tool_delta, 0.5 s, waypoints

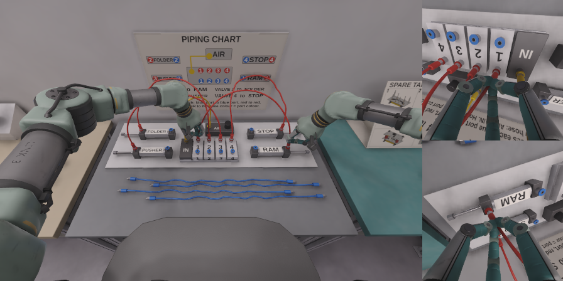R 335 564 472, -20 96 21, -68 -29 67, 0, tips 0 1 144, 7 7 148, -7 8 148. L -60 567 516, 23 96 16, -78 28 -55, 0, tips 0 3 143, 7 -3 147, -6 -4 147. Base. Head 0 50. Camera 672, 0 77 64, 100 0 0

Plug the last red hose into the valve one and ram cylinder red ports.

R501491516503501500500t500504498i486488491m514489491 L500507514498500500529t500484489i469516474m531518472 B500500500
